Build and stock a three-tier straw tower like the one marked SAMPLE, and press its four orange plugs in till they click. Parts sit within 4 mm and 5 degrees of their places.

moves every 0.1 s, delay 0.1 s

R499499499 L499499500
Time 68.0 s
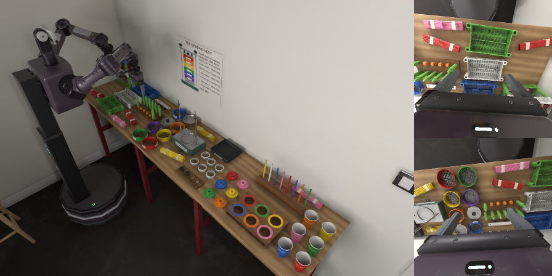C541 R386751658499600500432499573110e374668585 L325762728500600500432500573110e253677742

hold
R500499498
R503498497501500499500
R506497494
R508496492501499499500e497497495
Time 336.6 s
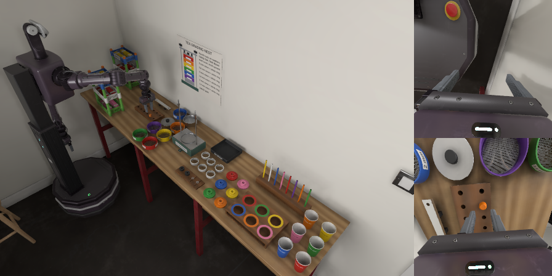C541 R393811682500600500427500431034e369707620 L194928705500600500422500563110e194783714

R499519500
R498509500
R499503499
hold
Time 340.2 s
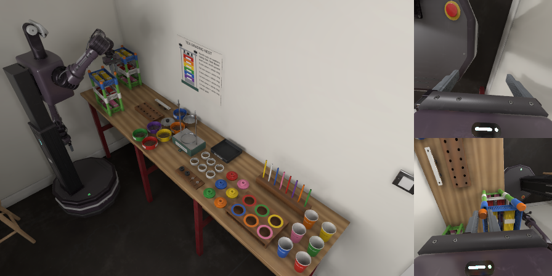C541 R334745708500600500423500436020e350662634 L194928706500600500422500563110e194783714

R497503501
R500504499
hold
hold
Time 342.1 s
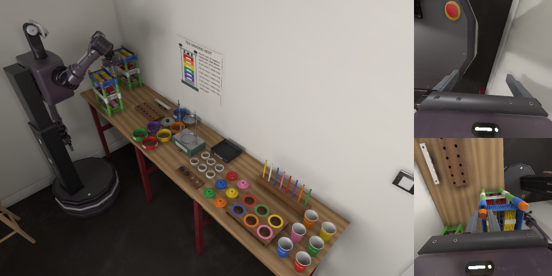C541 R333751709500600500424500436020e351664637 L194928705500600500422500563110e194783714

R499508499
R499507499
R500508499
R500508499
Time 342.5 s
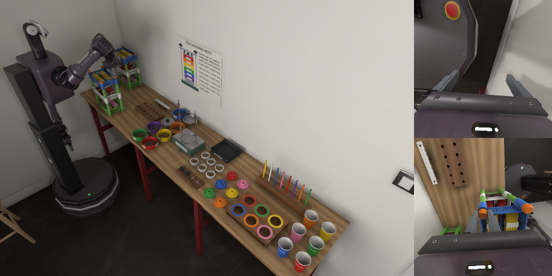C541 R333755709500600500423500436020e352666638 L194928705500600500422500563110e194783714

R500508499e500501502
R499509498
R499512498
hold
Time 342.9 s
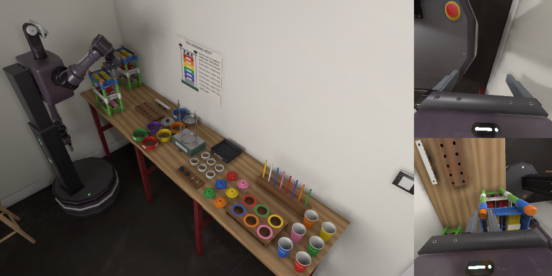C541 R333756709500600500423500436020e352666639 L194928705500600500422500563110e194783714

hold
hold
R499507498
R499503498
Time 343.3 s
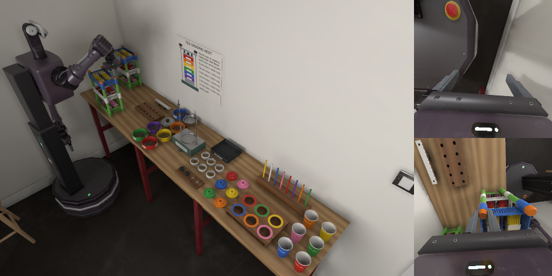C541 R333757709500600500423500436020e352666639 L194928705500600500422500563110e194783714

R499500498
R499498498500500500510
hold
hold
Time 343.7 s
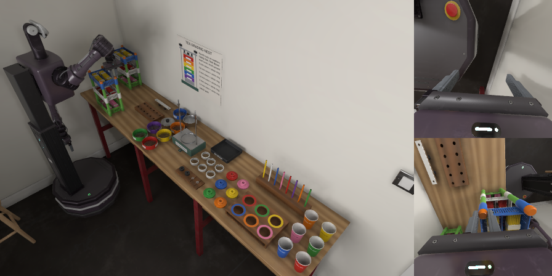C541 R333757709500600500423500436020e352666638 L194928705500600500422500563110e194783715

hold
hold
hold
R500498499
R500494499
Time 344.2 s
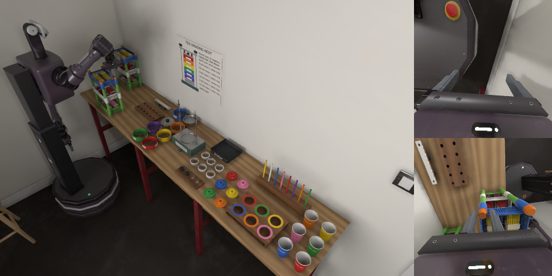C541 R333756709500600500423500436030e352666638 L194928705500600500422500563110e194783714

R499488499
R495484498
R488481498
R478476497
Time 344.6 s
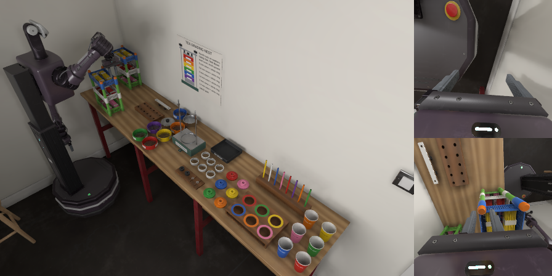C541 R332751708500600500423500436030e351665637 L194928705500600500422500563110e194783714

R470470496500500500540e483481498
R465467496500500500540e479478498
R463467495500500500540
R464469495500500500540e480483499
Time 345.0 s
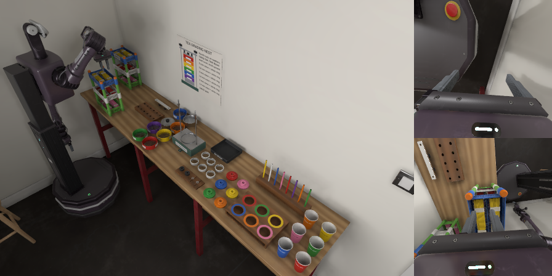C541 R318738707500600500423500436034e345658636 L194928705500600500422500563110e194783714

R467471496500500500540e476481497
R473476497500500501540e481486498
R479481497500500501540
R486488497
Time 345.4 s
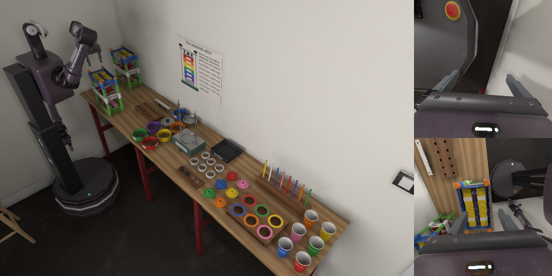C541 R305726706500600500423500436073e336650634 L194928705500600500422500563110e194783714

R492493498
R497496499
hold
R500500498
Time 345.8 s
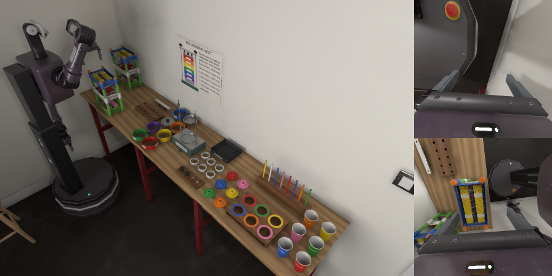C541 R302723706500600500423500436110e334649634 L194928705500600500422500563110e194783714

hold
hold
hold
hold
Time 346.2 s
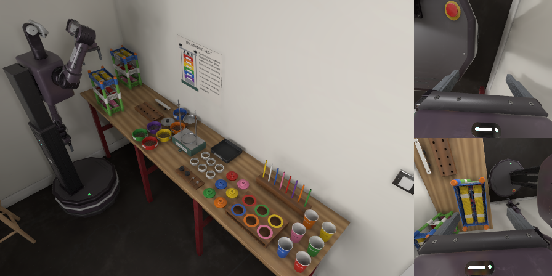C541 R302723705500600500423500436110e334649634 L194928705500600500422500563110e194783714

hold
hold
hold
hold
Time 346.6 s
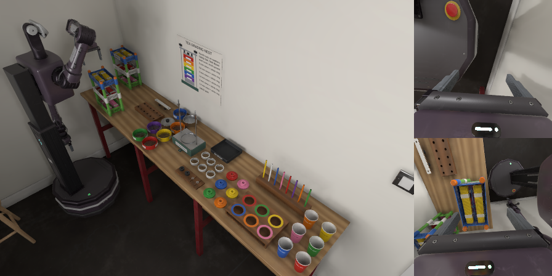C541 R302723705500600500423500436110e334649634 L194928705500600500422500563110e194783714

done
